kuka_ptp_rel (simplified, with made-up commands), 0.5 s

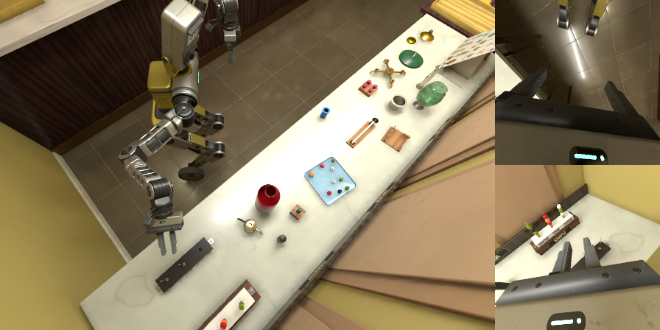R joints 80 133 -51 85 -122 75 37, 40 -812 1087, 5 -86 -51, -100 -6 0, 23. L joints 154 16 -101 87 -29 102 -109, 278 27 1124, 0 0 -100, 0 100 0, 110. Torso joints 241. Base. Camera 268 -857 1905, 6 38 -92, 100 -7 4

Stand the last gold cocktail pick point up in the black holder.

R: PTP_REL {A1 -5.25, A2 -1.75, A3 8.61, A4 -4.36, A5 1.39, A6 3.69, A7 -3.19}
L: PTP_REL {A1 -0.02, A2 0.09, A3 -0.01, A4 0.14, A5 -0.03, A6 -0.08, A7 0.01}
